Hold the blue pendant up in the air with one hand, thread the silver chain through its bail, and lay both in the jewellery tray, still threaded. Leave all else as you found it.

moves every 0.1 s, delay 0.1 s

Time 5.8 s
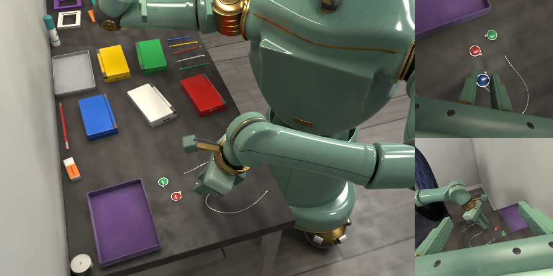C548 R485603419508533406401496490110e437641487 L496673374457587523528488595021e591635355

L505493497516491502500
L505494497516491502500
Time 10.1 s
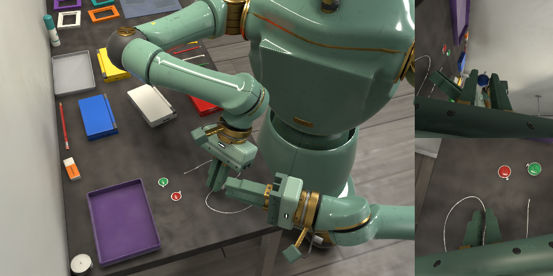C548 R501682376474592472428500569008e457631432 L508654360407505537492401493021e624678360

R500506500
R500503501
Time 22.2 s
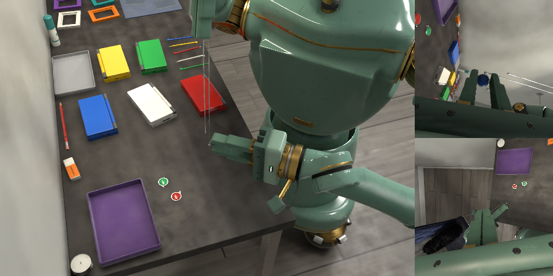C548 R496583373494591458444532577000e478581446 L502643377407505536492401493021e618672357

R501506501 L500483501
R501512501 L501477502
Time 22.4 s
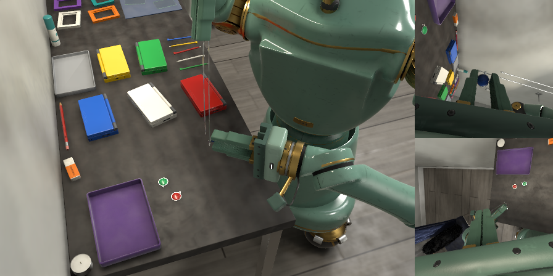C548 R496585373494591458444532577000e477581446 L502639377407505536492401493021e618670356

R500518501e485514496 L501470502
R500523501 L501466502
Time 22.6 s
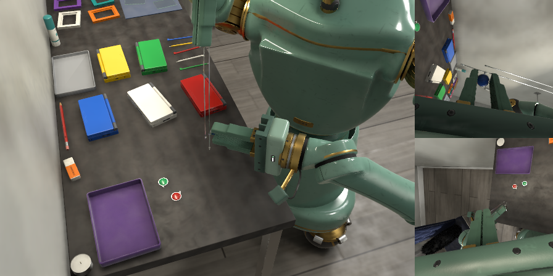C548 R496589373493591458445532577000e473584445 L502633377407505536492401493021e616666354

R500525501 L502464502
R501524501500499500500 L503467503
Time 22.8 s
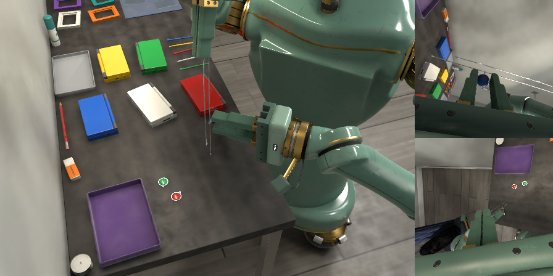C548 R496596373493590458445532577000e470588445 L503624378407505536492401493021e615661353

R501524501 L502473503
R500524500 L501481502
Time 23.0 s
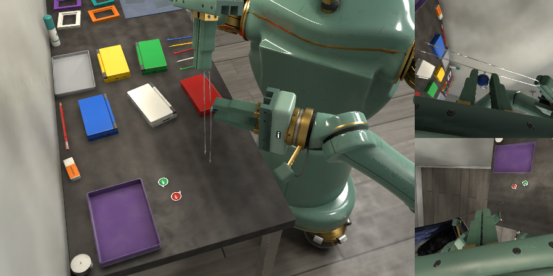C548 R496600373493590458444532577000e466592444 L503620378407505536492401493021e614657352

R500521501 L501488501
R501514501 L501494501
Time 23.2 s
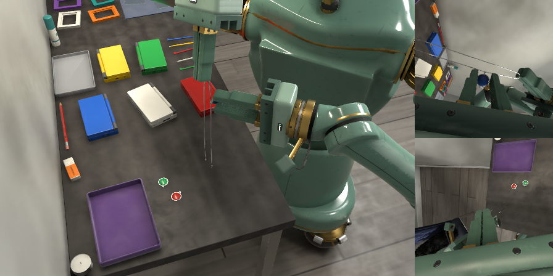C548 R496605373493590458444532577000e464595444 L503617378407505536492401493021e613655351

R501508501
hold
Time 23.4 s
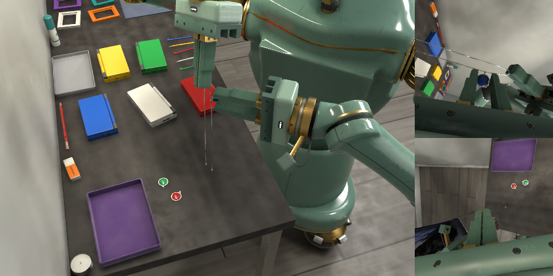C548 R497607373493591458444531577000e463596444 L503617378407505536492401493021e613655351

R500501501
hold
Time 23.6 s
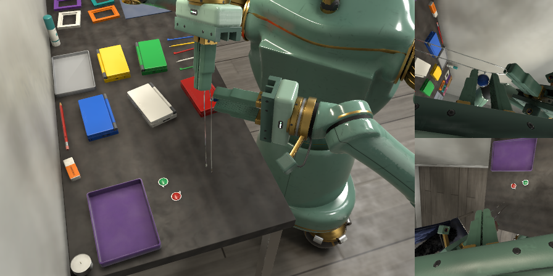C548 R496607373494591458444531577000e463596444 L503617378407505536492401493021e613655351

hold
R501499500500500500515
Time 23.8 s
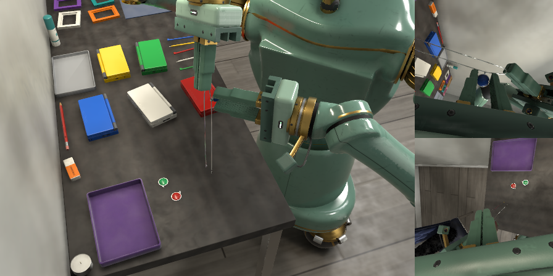C548 R496607373494591458444531577000e463596444 L503617378407505536492401493021e613655351

hold
R500499501
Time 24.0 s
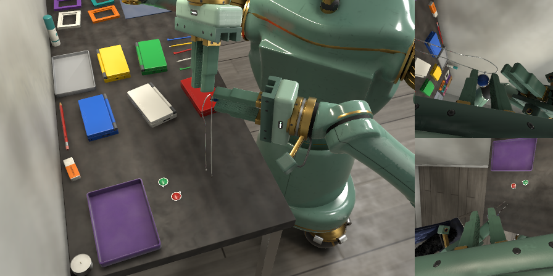C548 R497607373494591458444531577016e463596443 L503617378407505536492401493021e613655351

hold
hold
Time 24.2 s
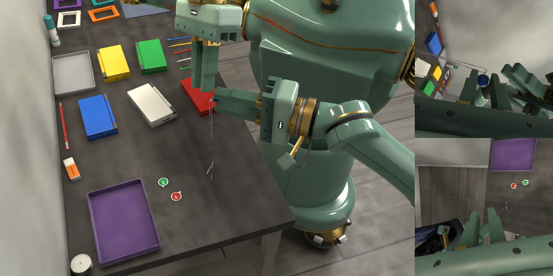C548 R496607373494591458444531577016e463596444 L503617378407505536492401493021e613655351

R500496504
R499492510500500500511
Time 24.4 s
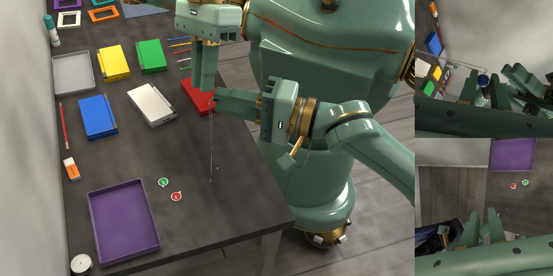C548 R496607374494591458444531577016e463596444 L503617378407505536492401493021e613655351

R496487519500499502500
R493486528500496504514
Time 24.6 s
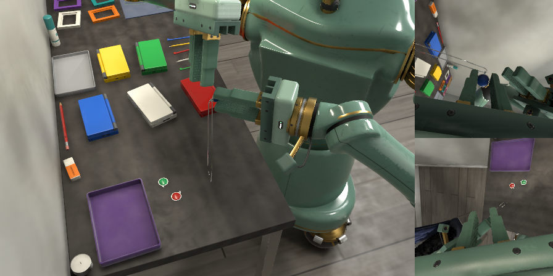C548 R495603379492590458442530576035e462594447 L503617378407505536492401493021e613655351

R489493534501492507500 L499499501499500500500
R485502538502489510509 L497499500497500500500
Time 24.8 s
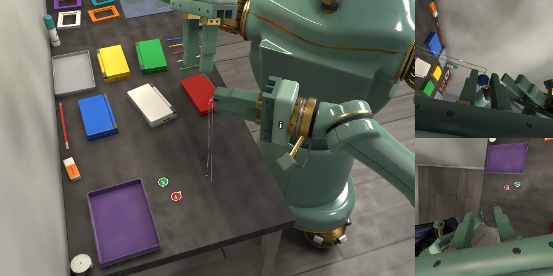C548 R493602385491590458438528573035e459593453 L503617378407505536492401494021e613655351

R483506539502488512500 L496500500496500499500
R483505540502487512508 L495500500494500499500
